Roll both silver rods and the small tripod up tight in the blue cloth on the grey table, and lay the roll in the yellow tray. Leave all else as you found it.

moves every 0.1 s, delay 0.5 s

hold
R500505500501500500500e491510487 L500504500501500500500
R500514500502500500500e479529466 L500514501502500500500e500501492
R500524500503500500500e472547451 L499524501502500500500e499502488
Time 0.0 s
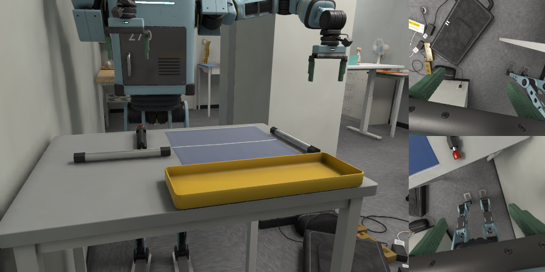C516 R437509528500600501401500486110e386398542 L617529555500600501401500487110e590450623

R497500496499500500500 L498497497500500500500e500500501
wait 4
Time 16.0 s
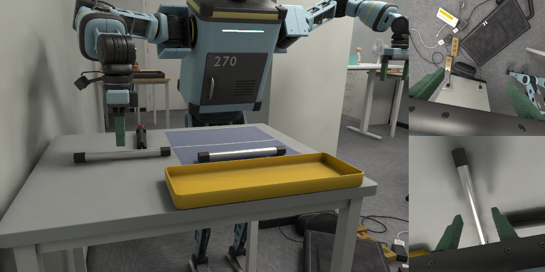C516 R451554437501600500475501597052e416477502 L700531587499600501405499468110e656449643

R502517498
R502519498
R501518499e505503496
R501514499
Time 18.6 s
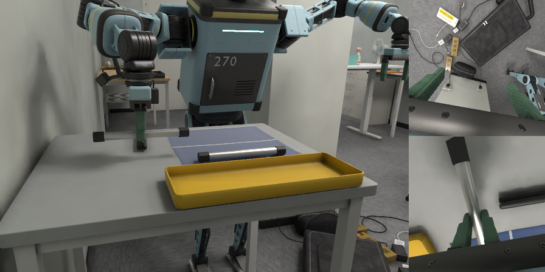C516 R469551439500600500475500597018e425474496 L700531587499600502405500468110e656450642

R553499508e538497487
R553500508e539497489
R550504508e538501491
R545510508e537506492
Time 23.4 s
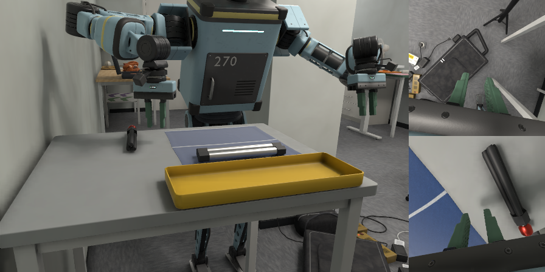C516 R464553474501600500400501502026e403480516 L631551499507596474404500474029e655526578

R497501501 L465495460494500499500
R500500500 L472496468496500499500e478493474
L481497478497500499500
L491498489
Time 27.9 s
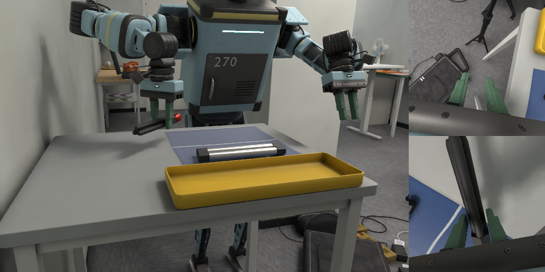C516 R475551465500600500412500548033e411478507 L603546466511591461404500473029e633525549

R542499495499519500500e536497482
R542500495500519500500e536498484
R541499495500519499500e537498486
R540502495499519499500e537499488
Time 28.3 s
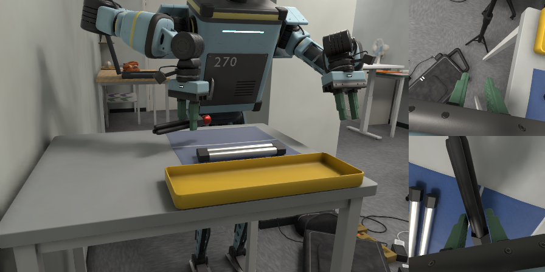C516 R493551463500600500429500570033e424477496 L603546466511591461404500473029e633525549

R540505495499518500500
R531515497500513500500
R516528498500506500500
R503531499499502500500
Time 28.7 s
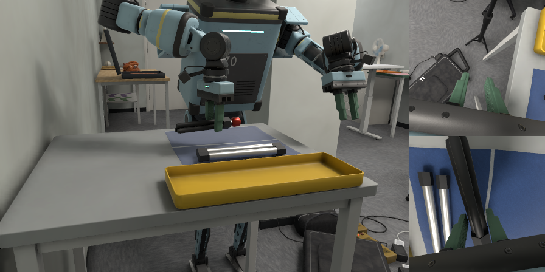C516 R511551461500600500452500588033e440475488 L603546466511591461404500473029e633525549

R499520500
R499508500
hold
hold
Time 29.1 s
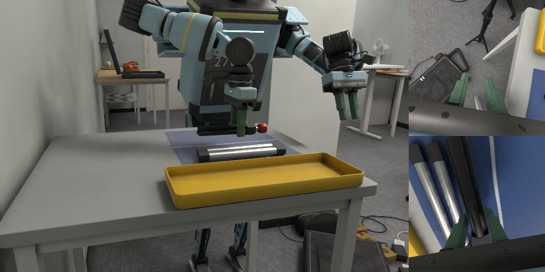C516 R526558459500600500473500596033e457479483 L603546466511591461404500473029e633525549

hold
R500500500500500500510
R500500500500500500507
hold
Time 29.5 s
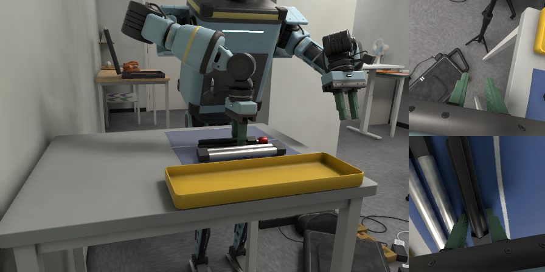C516 R526564459500600500474501596033e458482483 L603546466511591461404500473029e633525549

hold
R500498500 L499500499
R500491500 L496500497
R499482500500499500500 L493501496
R497473496499496500500 L492501495
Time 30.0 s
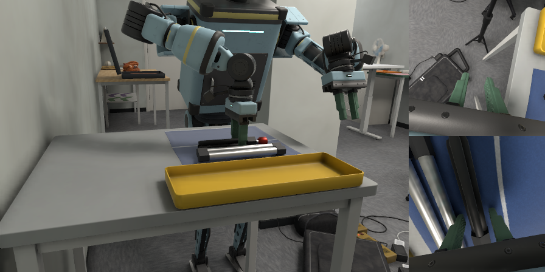C516 R526563459500600499474501596040e458482483 L603546466511591461404500473029e633525549

R494470493498492501500 L491501494
R492478489497487502500 L489501493
R490492487497484503500 L487503491
R488499485496483503500e497495501 L483503489
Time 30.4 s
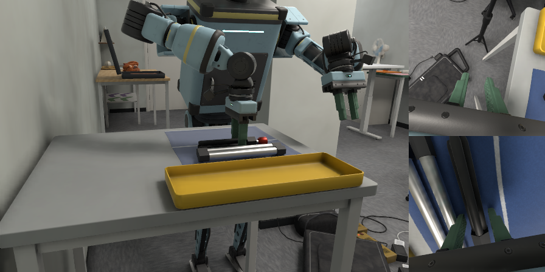C516 R526561459500600499473501596040e457480483 L601546465511591461404500473029e632525548

R488500485495482503500 L482503489
R489500485495482503500 L481502489
R489501486496483503500 L482502489
R489501485496483503500 L482503488
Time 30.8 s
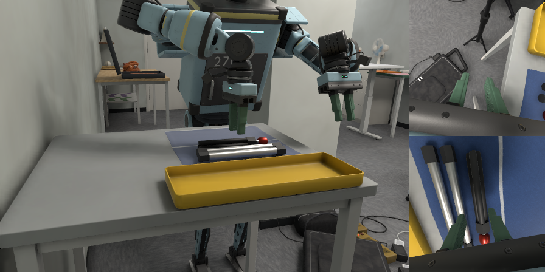C516 R523551455499600496459503591040e454476484 L597547463511591461404500473029e628524545

R489501485495483503500 L482503488
R489501485495482503500 L481503488
R489501486496482503500 L481502488
R489501486496483503500 L481502489
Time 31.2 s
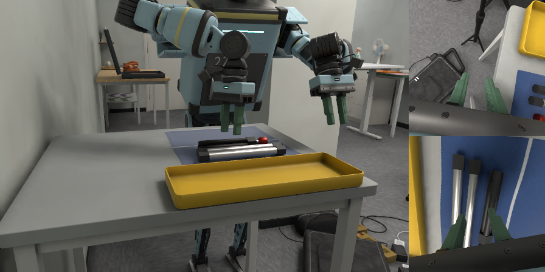C516 R518551449497599488437507577040e452475485 L590548458511591461404500473029e621523540

R489501485495483503500 L482503489
R489501485495483502500 L482503489
R490500486496483503500 L481502488
R490500486496482503500 L481502488
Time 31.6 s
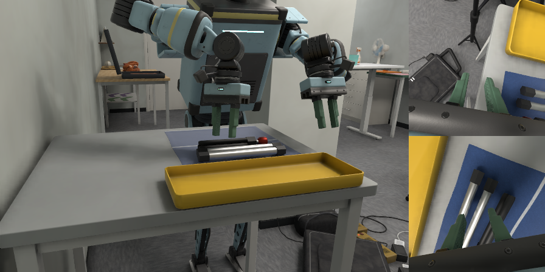C516 R514551443497598481421509560040e450475485 L583549453511591461404500473029e615522537

R490501486495482503500 L482503489
R489501486495483502500 L482504489
R490500485496483502500 L482503489
R490500485496483503500 L484503490
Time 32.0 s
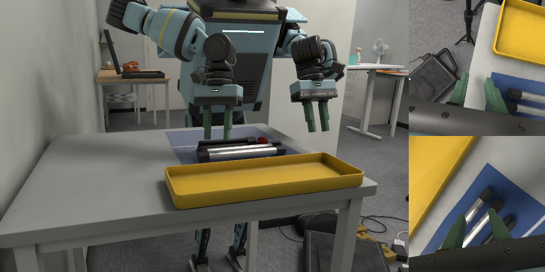C516 R510552437499597474408509537040e446476486 L575551448511591461404500473029e607520533

R490501486495482503500e493498503 L487505492
R490502486495483503500e493499503 L492506495
R491502487496484503500 L495506497
R493508491498488502500 L498507498
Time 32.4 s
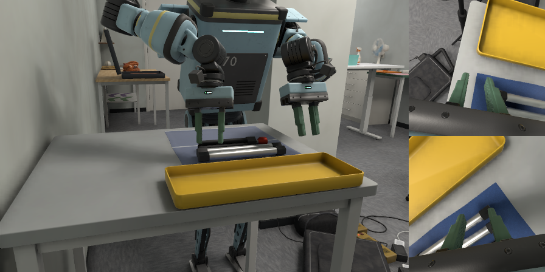C516 R505552430503594467401507508040e441477488 L566552442511591461404500473029e596515530

R497510495498493500500 L498506499
R499508498 L499504500
hold
hold
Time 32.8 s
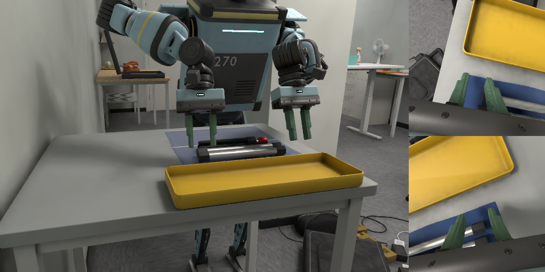C516 R501552424508592463401503485040e438476489 L562554439511591461404500473029e591513529

hold
R501508501500500500489 L500507499
R501514501 L499515499
R501516501 L499519499
